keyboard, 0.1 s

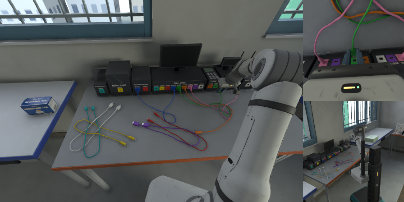R 442 554 631, -2 94 35, -100 0 -7, 15. Base. Head 17 46. Camera 603, 0 72 70, 100 0 0

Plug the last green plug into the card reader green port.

> w5 i1 x15
